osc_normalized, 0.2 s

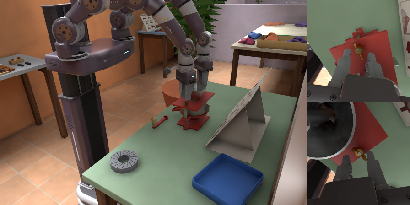R 490 19 184, 1 1 -100, 79 -61 0, 29. L 514 200 183, 0 0 -100, 79 -61 0, 29. Base. Camera 804 -874 622, -43 79 -44, 89 46 -4

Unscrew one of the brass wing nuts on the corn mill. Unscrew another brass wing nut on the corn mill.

[0.004, -0.001, 0.000, -0.003, -0.004, -0.712, 0.37, 0.003, 0.000, -0.003, -0.002, -0.003, -0.719, 0.37, 0.000, 0.000, 0.000]
